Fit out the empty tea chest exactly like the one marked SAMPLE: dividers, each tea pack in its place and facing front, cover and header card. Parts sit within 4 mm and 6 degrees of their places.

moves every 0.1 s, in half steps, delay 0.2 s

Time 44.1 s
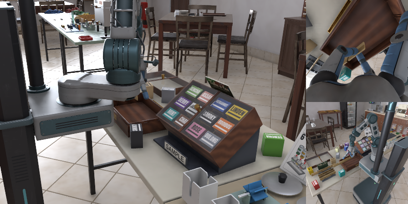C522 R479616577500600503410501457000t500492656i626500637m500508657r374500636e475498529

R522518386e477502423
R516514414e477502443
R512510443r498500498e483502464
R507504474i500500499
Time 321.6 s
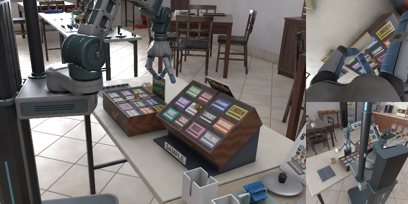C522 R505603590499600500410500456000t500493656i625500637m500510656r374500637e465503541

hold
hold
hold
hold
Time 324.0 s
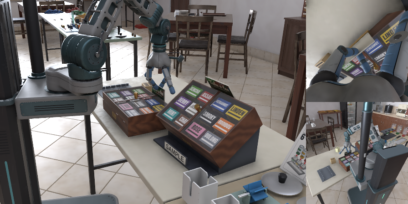C522 R504614590500600501410500456000t500492657i626500636m500510656r374500636e468506544

Rt500498501m500503501
Rt500501501m500500501
hold
hold
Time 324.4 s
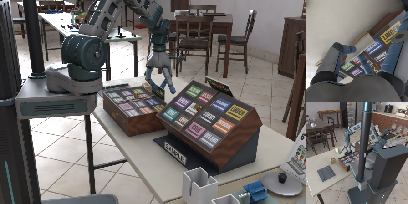C522 R504614590500600501410500456013t500483657i629500633m500515656r371500633e468506544

hold
hold
hold
R498484498t500494500i495500505m500505500r505500505
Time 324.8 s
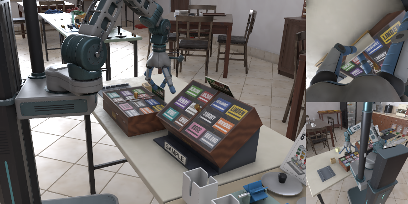C522 R504614590500600501410500456010t500486657i629500633m500514657r371500633e467506544

R493464497t500482500m500517500
R478444490t500481500m500519500
R462430483
R445424476
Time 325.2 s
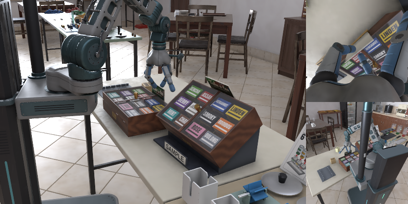C522 R504611590500600501410501456015t500483657i627500635m500517657r373500635e466504542

R431426470
R429432470
R438438473
R453454478
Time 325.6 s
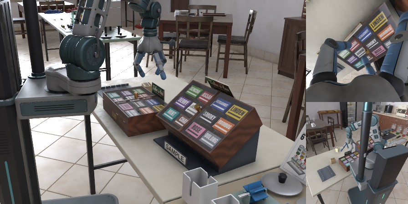C522 R493594584501600502410501456049t500466657i624500638m500534657r375500637e455497531

R469470485
R485486495
hold
hold
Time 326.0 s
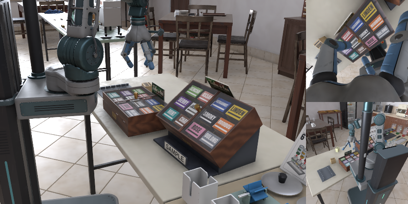C522 R482584579501600502410501456049t500466657i624500638m500534657r375500637e446493521

hold
hold
hold
hold
